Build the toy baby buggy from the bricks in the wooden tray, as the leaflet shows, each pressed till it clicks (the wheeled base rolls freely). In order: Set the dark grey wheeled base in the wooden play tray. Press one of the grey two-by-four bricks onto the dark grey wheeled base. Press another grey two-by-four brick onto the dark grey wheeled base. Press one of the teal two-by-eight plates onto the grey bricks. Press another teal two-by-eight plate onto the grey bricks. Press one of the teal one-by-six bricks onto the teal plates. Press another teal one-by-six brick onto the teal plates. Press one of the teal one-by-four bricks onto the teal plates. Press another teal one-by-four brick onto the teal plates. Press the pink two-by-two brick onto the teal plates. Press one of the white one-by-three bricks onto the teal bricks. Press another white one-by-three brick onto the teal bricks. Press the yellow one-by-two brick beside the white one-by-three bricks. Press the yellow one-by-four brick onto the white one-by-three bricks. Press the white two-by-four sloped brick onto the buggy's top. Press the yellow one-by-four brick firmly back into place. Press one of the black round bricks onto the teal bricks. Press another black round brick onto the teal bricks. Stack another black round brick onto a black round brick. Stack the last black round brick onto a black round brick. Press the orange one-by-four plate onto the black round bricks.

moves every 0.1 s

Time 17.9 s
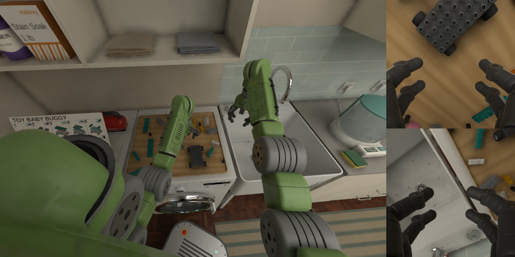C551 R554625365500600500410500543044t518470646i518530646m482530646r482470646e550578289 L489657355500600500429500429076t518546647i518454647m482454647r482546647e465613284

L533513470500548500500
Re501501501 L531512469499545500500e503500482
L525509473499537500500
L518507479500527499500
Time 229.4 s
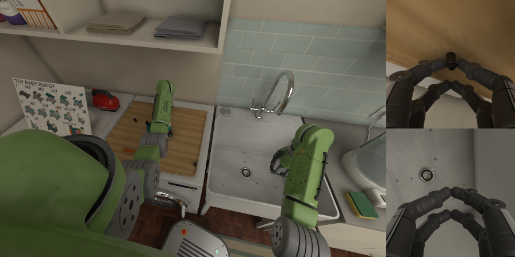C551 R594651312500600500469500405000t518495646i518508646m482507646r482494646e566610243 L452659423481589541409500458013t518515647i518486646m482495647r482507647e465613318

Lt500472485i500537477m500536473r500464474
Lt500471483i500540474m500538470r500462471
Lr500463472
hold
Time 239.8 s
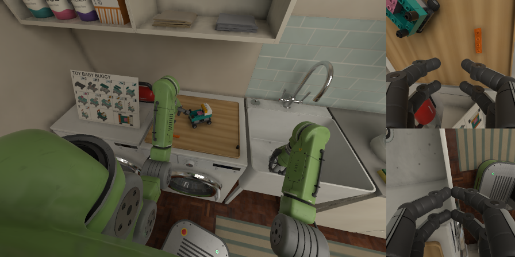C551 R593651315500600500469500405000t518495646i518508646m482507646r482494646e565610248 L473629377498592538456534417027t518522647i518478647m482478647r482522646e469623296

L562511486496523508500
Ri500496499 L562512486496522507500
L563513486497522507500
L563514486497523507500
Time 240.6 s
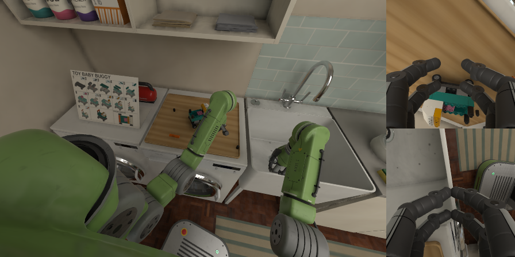C551 R593651315500600500469500405000t518495646i518508646m482507646r482494646e564610248 L527640363499596529407510465027t518522647i518478647m482478647r482522646e489621294

L561517487497523505500
L560517487497522505500
L557517488498521504500
L547514490498517503500
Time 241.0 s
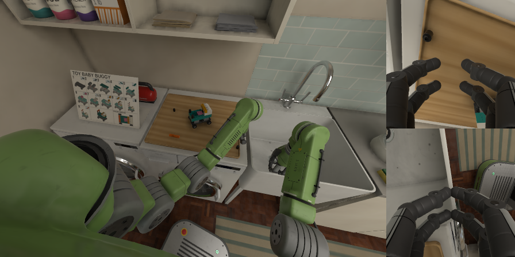C551 R593651315500600500469500405000t518495646i518508646m482507646r482494646e564610248 L552646357500597526400501496027t518522647i518478647m482478647r482522646e501618295

L534511494499513501500
L518507498499507500500
L507504500
hold
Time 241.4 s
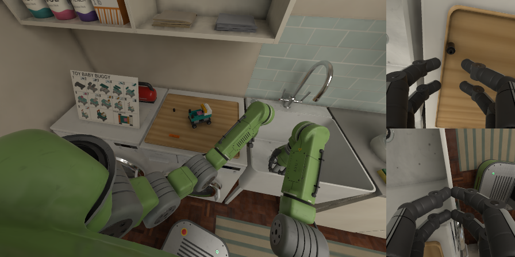C551 R592651315500600500469500405000t518495646i518508646m482507646r482494646e564610248 L561649355501597524400499508027t518522647i518478647m482478647r482522646e506616295

Le490490494
Ri500497499
hold
L502502502
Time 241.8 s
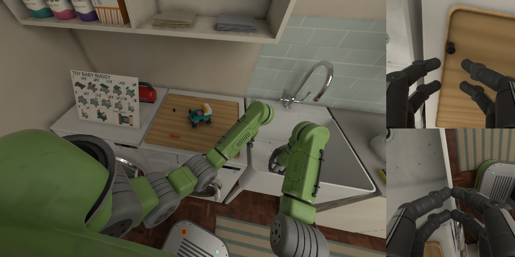C551 R592651315500600500469500405000t518495646i518508646m482507646r482494646e564610248 L561649355502597524400500508027t518522647i518478647m482478647r482522646e506616295

L502503503
L501504504
hold
L502502502
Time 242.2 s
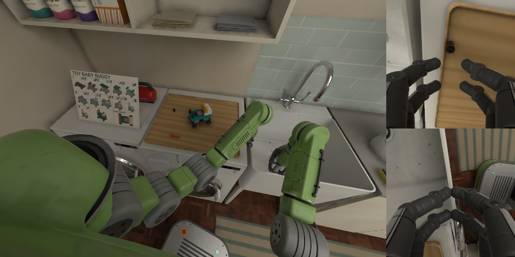C551 R592651315500600500469500405000t518495646i518508646m482507646r482494646e564610248 L561649356502597524400500507027t518522647i518478647m482478647r482522646e506616296

hold
hold
L502510500
L502518500
L502523500
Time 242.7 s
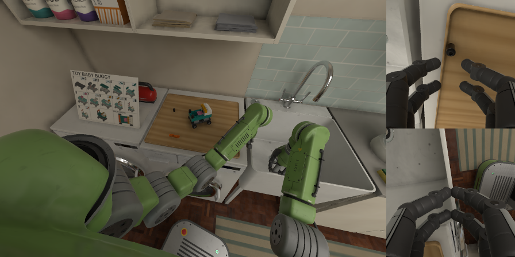C551 R592651315500600500469500405000t518495646i518508646m482507646r482494646e564610248 L561653355502597524400500507027t518522647i518478647m482478647r482522646e505618295

L502522501
L502518501
L502512501
L502506501
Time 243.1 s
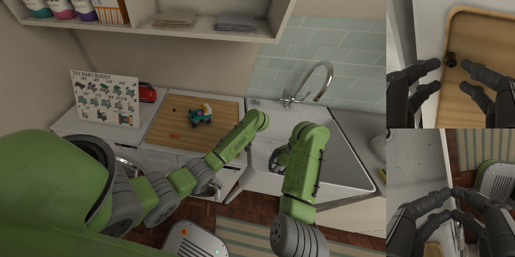C551 R592651315500600500469500405000t518495646i518508646m482507646r482494646e564610248 L561659356502597524400500507027t518522647i518478647m482478647r482522646e504620294

hold
hold
Lt500497500i500503500m500503500r500498500
Lt500495500i500505500m500505500r500495500
Li500505500m500505500
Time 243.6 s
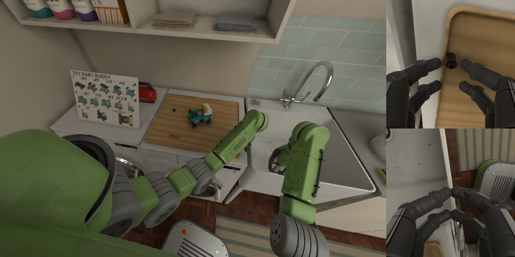C551 R592651315500600500469500405000t518495646i518508646m482507646r482494646e564610248 L561660355502597524400500507023t518519647i518481647m482480647r482520646e504620294

Lt500495500i500505500m500505500r500495500
Lt500495500i500505500m500505500r500495500
Lt500495500i500505500m500505500r500495500
Lt501500500i500506500m500506500r500495500
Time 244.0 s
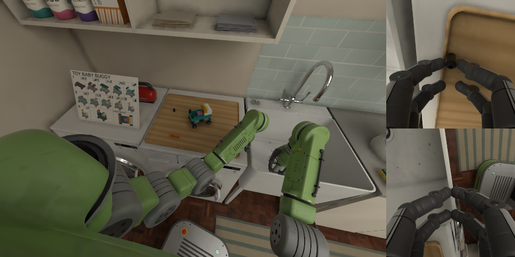C551 R592651315500600500469500405000t518495646i518508646m482507646r482494646e564610248 L561659356502597524400500507013t518514647i518485647m482486647r482514647e504620294

Li500501500m500506500r500495500
Li500501499m500506500r500495500
Lm500506500r500495500
Lr500495500
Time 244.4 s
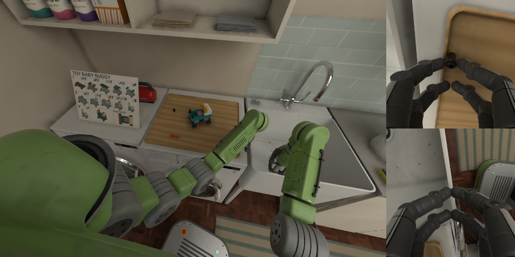C551 R592651315500600500469500405000t518495646i518508646m482507646r482494646e564610248 L561660356502597524400500507014t519515647i518485647m482493647r482508647e504620294

Lt500494498i500508497m500507497r500494497
Lt499485494i500522491m500519489r500481490
Lt499483492i500527487m500524485r500477486
Li500527486
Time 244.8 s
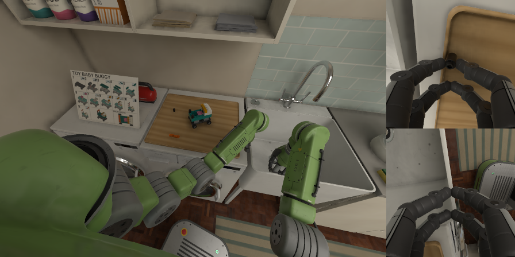C551 R592651315500600500469500405000t518495646i518508646m482507646r482494646e564610248 L561659356502597524400500507011t518512646i518486647m482496646r482506646e504620294

Lt500484493i500529485m500524486r500476487
Li500530484m500525485r500476486
Lt501483492r500475485
Li500531483m500526484
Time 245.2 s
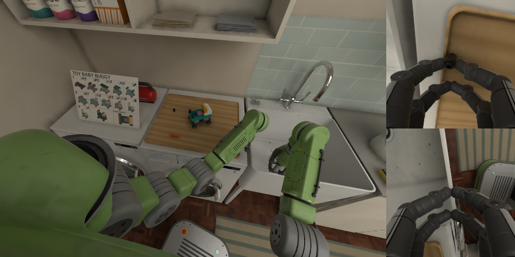C551 R592651315500600500469500405000t518495646i518508646m482507646r482494646e564610248 L561659356502597524400500508010t518512646i518486647m482496646r482506645e504620294

L501501501t501478489i500537478m500531479r500469480
L499491502t500476487i500540474m500534475r500466476
L495480505t500475486i500542472m500536473r500464474
L484471512500497500500t500474485i500542471m500537472r500463473
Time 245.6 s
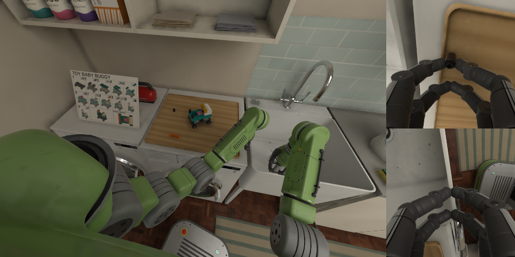C551 R592651315500600500469500405000t518495646i518508646m482507646r482494646e564610248 L559655356502597524400500508009t519511646i518487647m482496646r482505645e504619295

L472469519500494500500
L462471526500492499500
L457475529499492499500r500464473
L454478531499491500500
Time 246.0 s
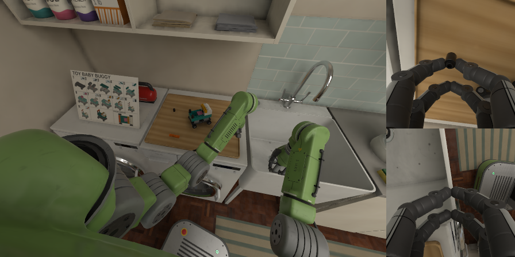C551 R592651315500600500469500405000t518495646i518508646m482507646r482494646e564610248 L544642366501597524400502498009t519511646i518487646m482496646r482505645e499616300

L453480531499491500500
L453482532499491500500
L453484532500491500500
L452486532500491500500
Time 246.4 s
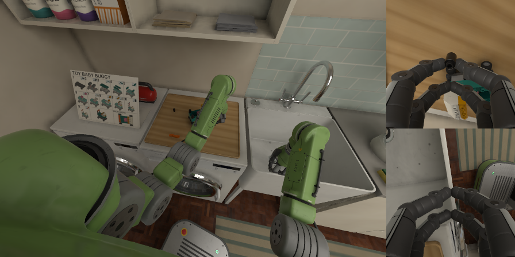C551 R593651315500600500469500405000t518495646i518508646m482507646r482494646e564610248 L524634378499597523401503485009t519511646i518487646m482496646r482505645e491611307

L451488532500491499500
L453490531500490499500
L457493529500491500500
L465500523500493500500
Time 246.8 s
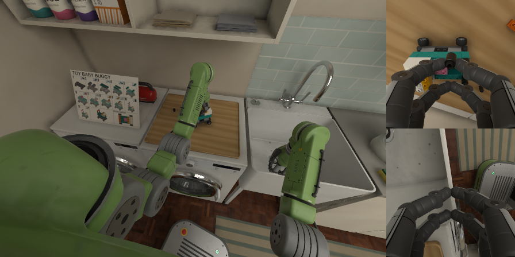C551 R593651315500600500469500405000t518495646i518508646m482507646r482494646e565610248 L504629391498597522404504472009t519511646i518487646m482496646r482505645e483607315

L475506517500495500500
L487510510
L496510504
hold
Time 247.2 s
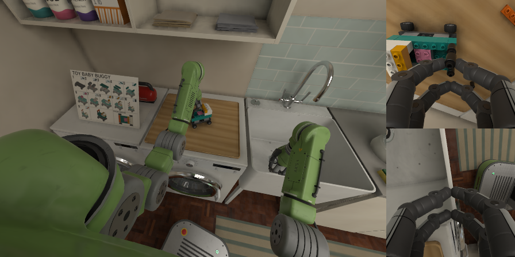C551 R593651315500600500469500405000t518495646i518508646m482507646r482494646e565610248 L496632395497598522406505468009t519511646i518487646m482496646r482505645e480608318

L502503501
hold
hold
L501505501501500497500
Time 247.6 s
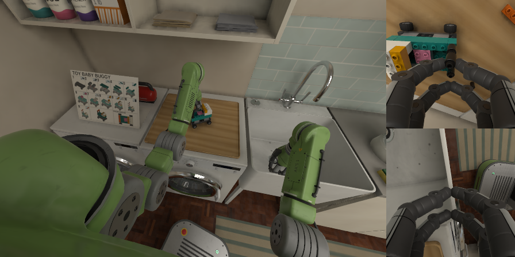C551 R593651315500600500469500405000t518495646i518508646m482507646r482494646e564610248 L496633396497597522406505468009t519511646i518487646m482496646r482505645e480608318

L500508501501500494500
L500510501501500495500
L501508501
L502506501
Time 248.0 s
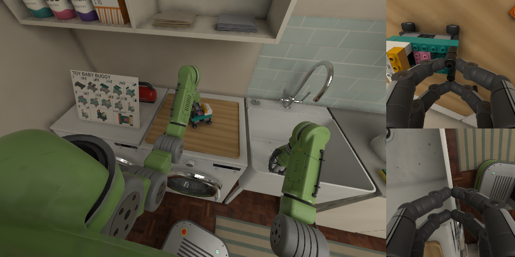C551 R593651315500600500469500405000t518495646i518508646m482507646r482494646e565610248 L496635396503597524406511468009t519511646i518487646m482496646r482505645e478612317

hold
hold
hold
hold
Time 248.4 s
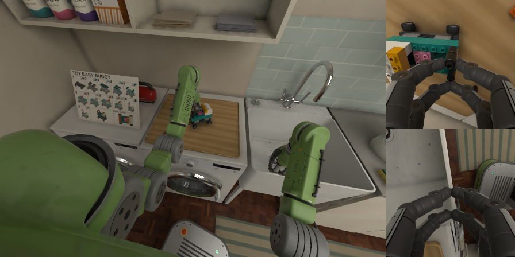C551 R593651315500600500469500405000t518495646i518508646m482507646r482494646e564610248 L496635396503597524406511468009t519511646i518487646m482496646r482505645e478612317

hold
L501505500
L501507501
L501507501
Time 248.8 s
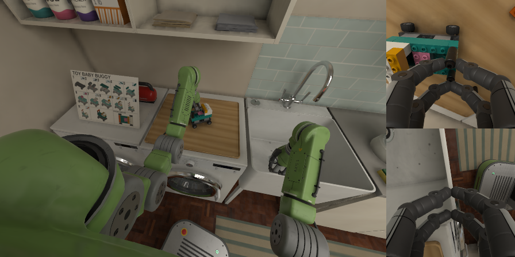C551 R593651315500600500469500405000t518495646i518508646m482507646r482494646e565610248 L496636396503597524406511468008t519511646i518487646m482496646r482505645e478612317

hold
hold
hold
L502503501
L502502501t500480490i499534480m500530480r500471481
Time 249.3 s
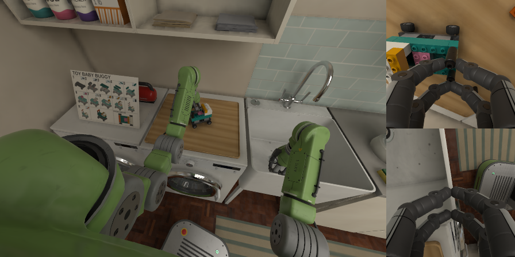C551 R593651315500600500469500405000t518495646i518508646m482507646r482494646e565610248 L496636396503597524406511468009t519511646i518487646m482496646r482505645e478612317

Lt500493497i500513495m500511495r500489495
L501502500t500501500i500500501m500499500r500501500
Lt500501500i500499500m500499500
Lt500501500i500498500m500499500r500501500e494495497
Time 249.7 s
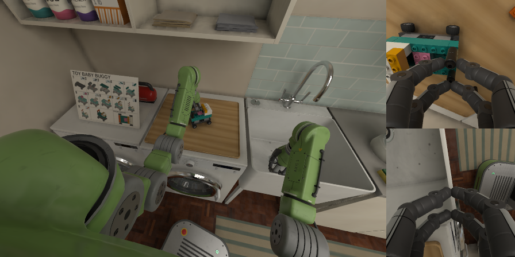C551 R593651315500600500469500405000t518495646i518508646m482507646r482494646e565610248 L496636396503597523406511468013t519514646i518485647m482493646r482507646e478612317

Lt500501499i500498499m500499499r500501499
L502501501t500505500i500495500m500494500r500507500
Lt500509500i500493499m500487500r500511500
Lt500506501i500495500r500511501
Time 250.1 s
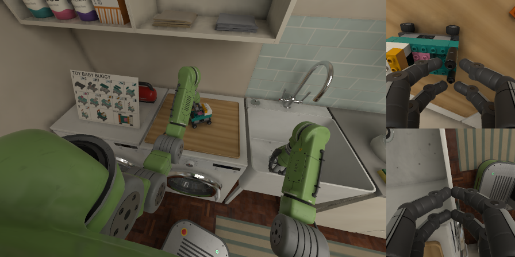C551 R593651315500600500469500405000t518495646i518508646m482507646r482494646e564610248 L496636396503597523406511468025t519521646i518480646m482486646r482515646e478612316

Lt500502501i500499500
L501499501
L498490504
L493483510t500501500i500499500m500497500r500503500
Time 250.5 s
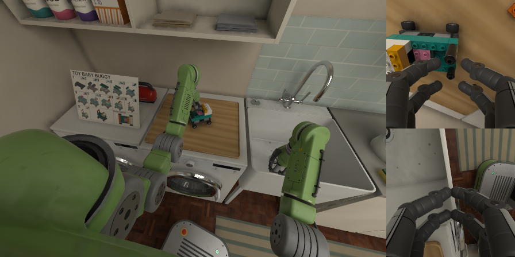C551 R593651315500600500469500405000t518495646i518508646m482507646r482494646e564610248 L496634396503597524406511468026t519521647i518479647m482480646r482520646e478611317

L480490524503498504500
L467505537507495508500
L462518544508495509500
L461526545508495508500
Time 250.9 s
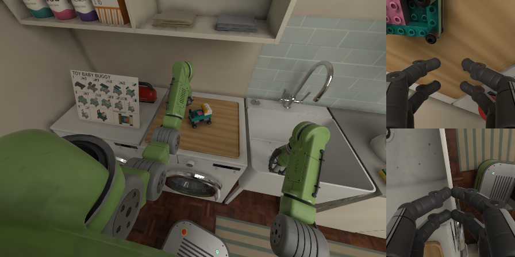C551 R593651315500600500469500405000t518495646i518508646m482507646r482494646e564610248 L482636412492595531407504463028t519522647i518478647m482478646r482522646e475608323

L462530543509495507500
L464531540509496507500
L471526532507497506500
L479520523506498504500
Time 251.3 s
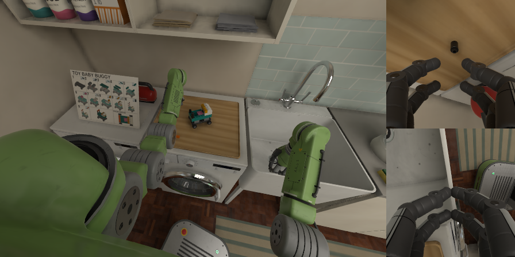C551 R593651315500600500469500405000t518495646i518508646m482507646r482494646e565610248 L467646427482590539409500459028t519522647i518478647m482478646r482522646e471607328

L489511513
L497505505502499501500
hold
hold
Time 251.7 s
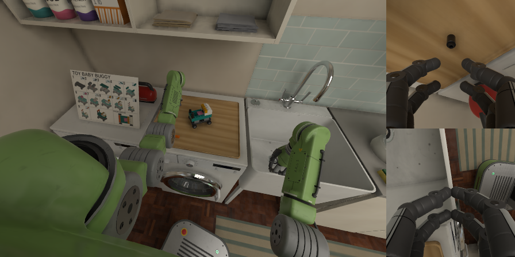C551 R593651315500600500469500405000t518495646i518508646m482507646r482494646e565610248 L465648429481589541409500458028t519522647i518478647m482478646r482522646e470607328

hold
hold
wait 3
L501509500
L501518500
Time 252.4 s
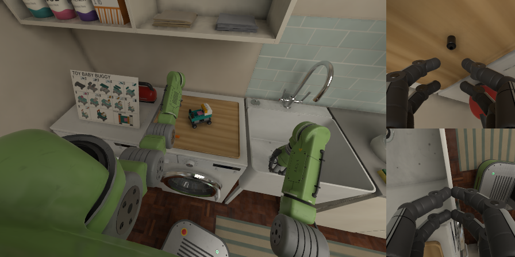C551 R593651315500600500469500405000t518495646i518508646m482507646r482494646e565610248 L465650429481589541409500458028t519522647i518478647m482478646r482522646e470607328

L501524500
L502523500
L502517500500501500500
L501511500
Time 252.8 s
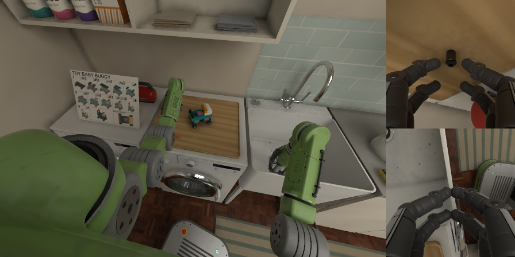C551 R593651315500600500469500405000t518495646i518508646m482507646r482494646e565610248 L465658429481589541409500458028t519522647i518478647m482478646r482522646e470609327

L501506501
hold
hold
Lt500497500i500503500m500502500r500498500
Lt500494500i500505500m500504500r500496500
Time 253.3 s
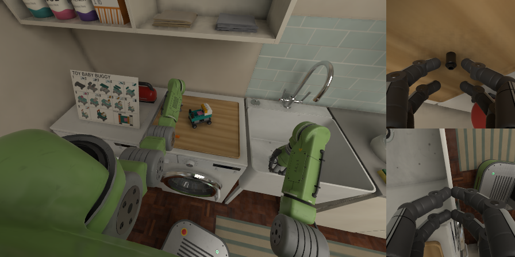C551 R593651315500600500469500405000t518495646i518508646m482507646r482494646e565610248 L465659429481589541409500458025t519520647i518479647m482478646r482522646e470609327

Li500505500m500504500
Lt500494500i500505500m500504500r500496500
Lt500494500i500505500m500504500r500496500
Lt500494500i500505500m500504500r500496500
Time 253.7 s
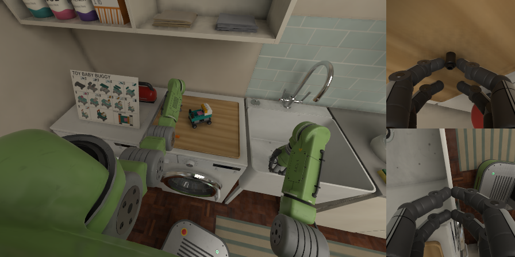C551 R593651315500600500469500405000t518495646i518508646m482507646r482494646e565610248 L465659429481589541409500458013t519514647i518484647m482483646r482517646e470609327

Lt500499499i500501499m500504500r500496500
Lt500500499i500500499m500504500r500496500
Lm500504500r500496500
Lm500504500r500496500
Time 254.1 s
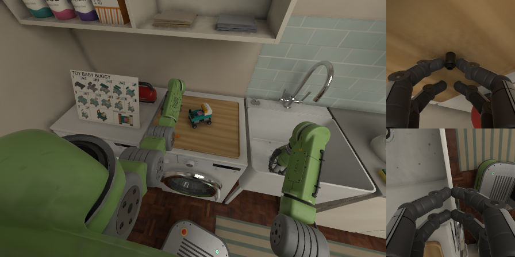C551 R593651315500600500469500405000t518495646i518508646m482507646r482494646e565610248 L465659429481589541409500458014t519514647i518484647m482488646r482512646e470609327

Lm500504500r500496500
L501501500m500504500r500496500
Lm500505500r500496500
Ri500496498 Lm500505500r500496500
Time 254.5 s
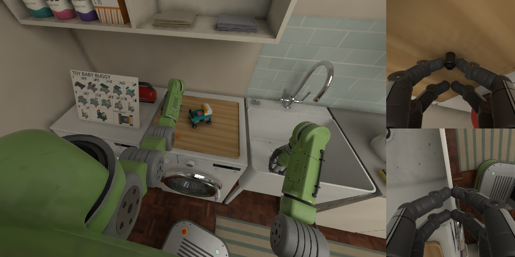C551 R593651315500600500469500405000t518495646i518508646m482507646r482494646e565610248 L465659429481589541409500458014t519514647i518484647m482493647r482508646e470609327

Lm500501500r500499500
Lt500488495i500517493m500515492r500485492
Lt500478489i500531483m500529481r500471481
Lt500471483i500540475m500537472r500463472
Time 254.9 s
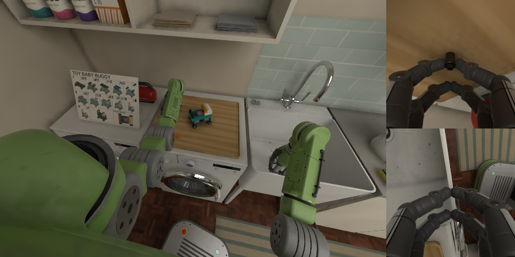C551 R593651315500600500469500405000t518495646i518508646m482507646r482494646e565610248 L465659429481589541409500458010t519512646i518486645m482495645r482505645e470609327

Li500538476
Li500538476r500464474
hold
Lt499478489i500532483m500529481r500471482
Ri500497499 Lt499485493i500523489m500521488r500479488
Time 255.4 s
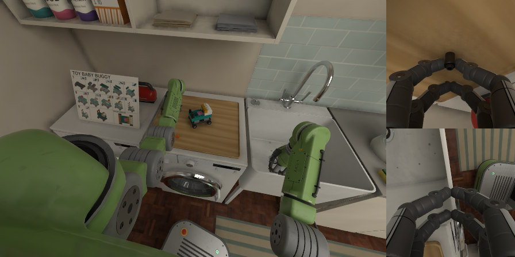C551 R593651315500600500469500405000t518495646i518508646m482507646r482494646e565610248 L465659429481589541409500458009t519511645i518486645m482495645r482505645e470609327

L502499500t500488495i500518493m500516492r500484492
L503489499
L506477497500501500500m500517491
L515465490499508500500
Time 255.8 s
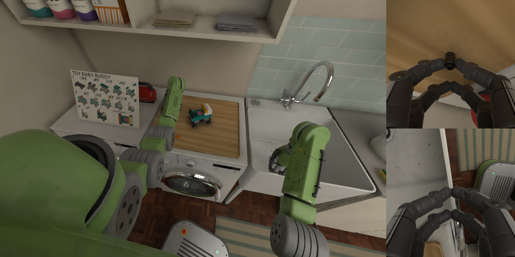C551 R593651315500600500469500405000t518495646i518508646m482507646r482494646e565610248 L466654428482589542409500459010t519512646i518486646m482495645r482505645e470609327

L525457482498516500500t500486494i500521491m500519490r500481490
L534456475498521500500t500483492i500525488m500523487r500477487
L539459472499524500500t500480489i500529485m500526483r500474483
L541465470500525500500t500477487i500532482m500530480r500470480
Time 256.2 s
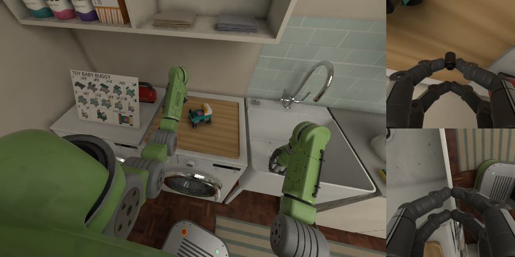C551 R593651315500600500469500405000t518495646i518508646m482507646r482494646e565610248 L479636419493590544401500485010t519512646i518486646m482495645r482505645e473611322

L540470471500525500500t500475485i500535479m500533477r500467477
L535481475501522500500t500473484i500538476m500536474r500464474
L528491481501518500500m500536473
L518503488500511500500i500539475
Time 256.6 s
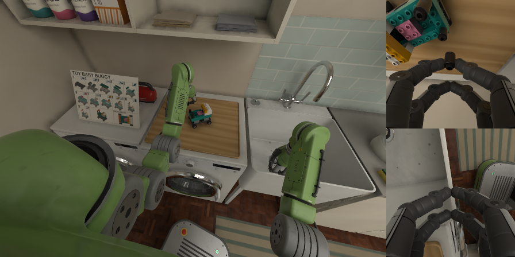C551 R593651315500600500469500405000t518495646i518508646m482507646r482494646e564610248 L493626408507588546401500516009t519511645i518486646m482495645r482505645e475613317

L509508495t499476486i500536478m500533476r500467477e496503493
Re497499498 L503507500t499482491i500528486m500525485r500475485e495501495
Lt500488495i500519492m500517491r500483491
Li500518492r500484492
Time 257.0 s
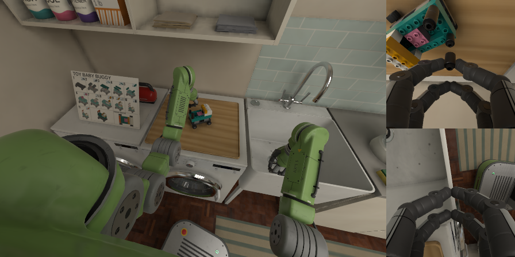C551 R593652315500600500469500405000t518495646i518508646m482507646r482494646e565611248 L495629407509589545402500520010t518511646i518486646m482495645r482505645e475615315

Lm500517491
L502502501e496506502
L502507501499500499500e495508501
L502512501e494507499
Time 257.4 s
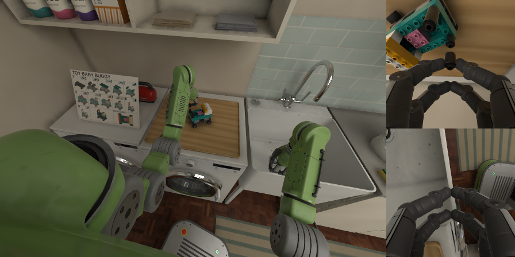C551 R593650315500600500469500405000t518495646i518508646m482507646r482494646e565610248 L495629407510589545402501520010t519512646i518486646m482495645r482505645e475614316

L501512501499500499500
L501512500
L501510500
L502509500
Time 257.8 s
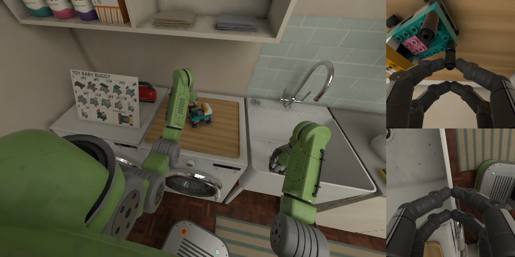C551 R593650315500600500469500405000t518495646i518508646m482507646r482494646e565610248 L495633407511589544402502520010t519512646i518486646m482495645r482505645e475616315

hold
Lt500486494i500520491m500519490r500481490
Lt500483492i500524488m500523487r500477487
Lt500480489i500528485m500526483r500474483
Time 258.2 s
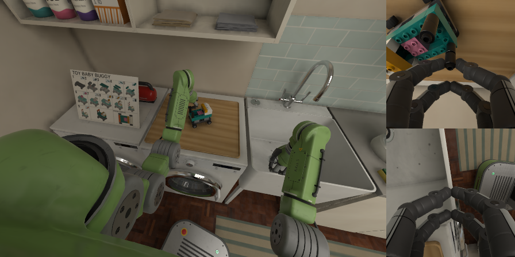C551 R593650315500600500469500405000t518495646i518508646m482507646r482494646e565610248 L495634407511589544402502520010t519512646i518486646m482495645r482505645e475617315

Lt500476486i500534480m500532478r500469478
L501501501t500474484i500537477m500535474r500466475
L501498501t500473484i500538475m500536473r500465474
L502498502499500500500
